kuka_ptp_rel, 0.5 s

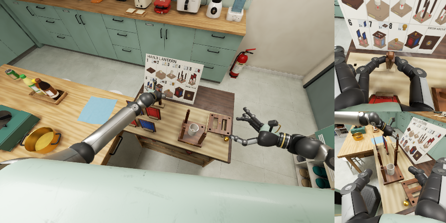R joints 30 94 -80 117 7 34 139, 400 -285 305, 42 83 -37, 90 -44 2, 85, tips 0 -52 145, 23 100 131, 0 50 147, -23 100 131. L joints 19 21 -38 87 -5 -45 128, 678 114 165, 74 -15 -66, -20 -98 0, 13, tips 0 16 144, 23 -99 132, 0 -15 145, -23 -95 135. Torso joints 919. Base. Head 6 58. Camera 122 5 851, 52 5 -85, 10 -100 0

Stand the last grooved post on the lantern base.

R: PTP_REL {A1 0.01, A2 0.05, A3 0.01, A4 0.06, A5 0.00, A6 -0.02, A7 0.01}
R: GRIP(85.2)
L: PTP_REL {A1 0.56, A2 0.87, A3 1.72, A4 4.78, A5 -3.57, A6 -4.52, A7 2.23}
L: GRIP(0.6)
L: SET_thumb({thumb_x 0.0, thumb_y -1.1, thumb_z -0.7})
L: SET_index({index_x 0.0, index_y 7.6, index_z 5.5})
L: SET_middle({middle_x 0.0, middle_y 1.3, middle_z -0.8})
L: SET_ring({ring_x 0.0, ring_y 5.2, ring_z 4.1})
